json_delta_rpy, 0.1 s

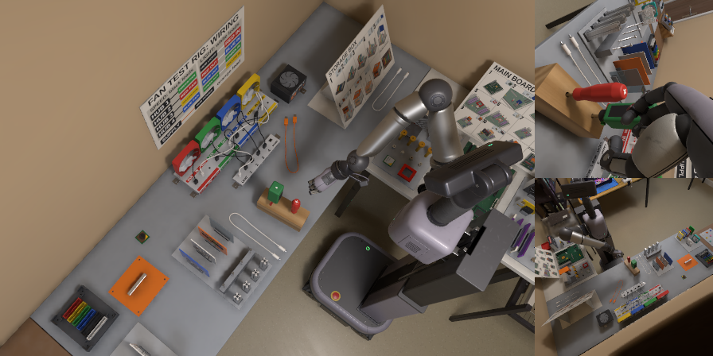R 398 42 1023, 36 -9 -93, 21 98 -1, 8, tips 15 25 90, 15 54 91, 5 37 62, -8 34 56. Base. Camera 265 605 2443, 18 -32 -93, -80 -60 5

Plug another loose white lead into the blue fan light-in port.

{"arm": {"position": {"x": -5.4, "y": 26.8, "z": -4.6}, "rotation": {"roll": 0.1, "pitch": 0.3, "yaw": 0.9}, "grip": 0.11, "thumb": {"thumb_x": -0.1, "thumb_y": -1.0, "thumb_z": 0.0}}}
